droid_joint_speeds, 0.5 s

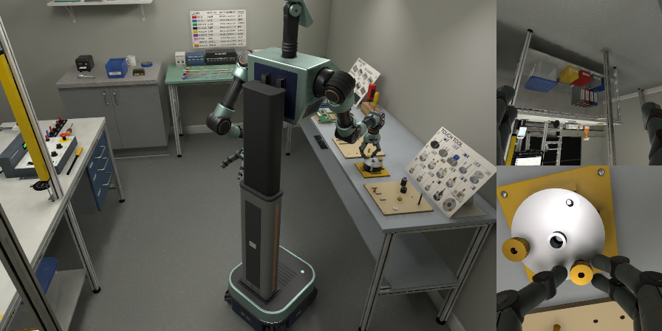R joints 28 -4 60 -4 -88 -131, 564 -205 928, 1 0 -100, -68 74 -1, 24, tips 0 -21 145, 12 20 146, -12 20 147. L joints -41 7 102 1 -111 84, -27 299 882, -76 10 -65, -14 -99 0, 126, tips 0 75 145, 12 -74 147, -12 -74 147. Torso joints 920. Base. Camera -1138 -912 1964, 60 59 -54, 69 -72 -1

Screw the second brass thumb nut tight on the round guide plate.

[0.01, -0.01, -0.01, -0.01, 0.00, -1.13, 0.88, 0.000, 0.008, 0.000, 0.000, -0.010, 0.000, 0.000, -0.012, 0.000, 0.00, 0.00, 0.00, 0.00, 0.00, 0.00, 0.00, 0.000, 0.000, 0.000, 0.000, 0.000, 0.000, 0.000, 0.000, 0.000, 0.000, 0.000, 0.000, 0.000]
